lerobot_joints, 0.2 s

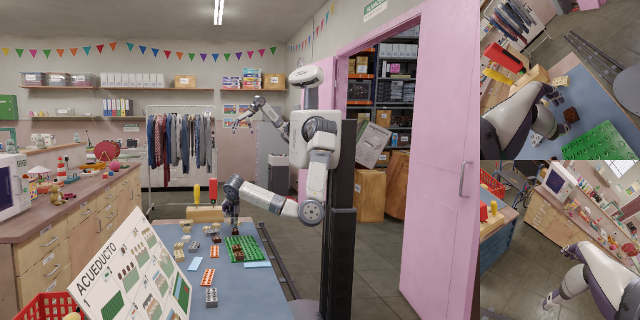R joints -44 73 89 122 92 -98 15, 339 -477 451, 0 0 -100, 100 0 0, 96, tips 15 -12 123, 21 106 124, 4 106 125, -13 107 122, -28 104 102. L joints 11 23 -18 107 59 -90 -57, 424 129 65, -1 0 -100, -6 100 0, 42, tips 15 -18 124, 23 -75 125, 6 -75 125, -10 -40 66, -21 -39 59. Torso joints 800. Base. Camera 491 1399 522, -7 -99 -13, -100 7 0
{"right_j1.pos": -44.0, "right_j2.pos": 73.0, "right_j3.pos": 89.4, "right_j4.pos": 122.1, "right_j5.pos": 92.0, "right_j6.pos": -98.1, "right_j7.pos": 15.3, "right_grip.pos": 100, "right_thumb_x.pos": 14.9, "right_thumb_y.pos": -12.0, "right_thumb_z.pos": 123.1, "right_index_x.pos": 21.1, "right_index_y.pos": 105.6, "right_index_z.pos": 124.2, "right_middle_x.pos": 3.9, "right_middle_y.pos": 106.3, "right_middle_z.pos": 125.3, "right_ring_x.pos": -12.6, "right_ring_y.pos": 106.7, "right_ring_z.pos": 121.6, "right_little_x.pos": -28.2, "right_little_y.pos": 104.4, "right_little_z.pos": 102.2, "left_j1.pos": 10.8, "left_j2.pos": 23.0, "left_j3.pos": -17.9, "left_j4.pos": 107.0, "left_j5.pos": 59.1, "left_j6.pos": -89.6, "left_j7.pos": -56.8, "left_grip.pos": 44, "left_thumb_x.pos": 14.6, "left_thumb_y.pos": -18.0, "left_thumb_z.pos": 124.1, "left_index_x.pos": 23.5, "left_index_y.pos": -74.8, "left_index_z.pos": 125.2, "left_middle_x.pos": 6.1, "left_middle_y.pos": -74.9, "left_middle_z.pos": 124.9, "left_ring_x.pos": -9.8, "left_ring_y.pos": -40.1, "left_ring_z.pos": 66.1, "left_little_x.pos": -21.0, "left_little_y.pos": -39.2, "left_little_z.pos": 59.2, "t1.pos": 799.7, "forward.pos": 0.0, "left.pos": 0.0, "turn_left.pos": 0.0}

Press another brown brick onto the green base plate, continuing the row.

{"right_j1.pos": -44.0, "right_j2.pos": 73.0, "right_j3.pos": 89.4, "right_j4.pos": 122.1, "right_j5.pos": 92.0, "right_j6.pos": -98.1, "right_j7.pos": 15.3, "right_grip.pos": 100, "right_thumb_x.pos": 14.9, "right_thumb_y.pos": -12.0, "right_thumb_z.pos": 123.1, "right_index_x.pos": 21.1, "right_index_y.pos": 105.6, "right_index_z.pos": 124.2, "right_middle_x.pos": 3.9, "right_middle_y.pos": 106.3, "right_middle_z.pos": 125.3, "right_ring_x.pos": -12.6, "right_ring_y.pos": 106.7, "right_ring_z.pos": 121.6, "right_little_x.pos": -28.2, "right_little_y.pos": 104.3, "right_little_z.pos": 102.2, "left_j1.pos": 10.7, "left_j2.pos": 23.1, "left_j3.pos": -18.7, "left_j4.pos": 105.6, "left_j5.pos": 59.0, "left_j6.pos": -88.8, "left_j7.pos": -59.1, "left_grip.pos": 43, "left_thumb_x.pos": 14.8, "left_thumb_y.pos": -17.7, "left_thumb_z.pos": 124.1, "left_index_x.pos": 23.5, "left_index_y.pos": -74.9, "left_index_z.pos": 125.1, "left_middle_x.pos": 6.0, "left_middle_y.pos": -74.1, "left_middle_z.pos": 124.8, "left_ring_x.pos": -9.9, "left_ring_y.pos": -40.0, "left_ring_z.pos": 65.4, "left_little_x.pos": -21.6, "left_little_y.pos": -39.2, "left_little_z.pos": 58.4, "t1.pos": 799.7, "forward.pos": 0.0, "left.pos": 0.1, "turn_left.pos": 0.0}
